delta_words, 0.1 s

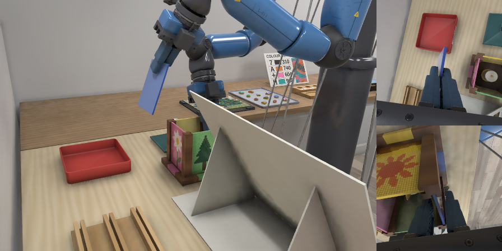R 75 318 824, 20 90 -39, 89 0 45, 22. L -64 140 734, -49 85 20, 81 36 45, 7. Base. Camera 442, 1 36 93, 100 -3 0

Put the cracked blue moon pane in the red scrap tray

R right 0 tipaway 0 close 22 L right 0 close 7 B500500500
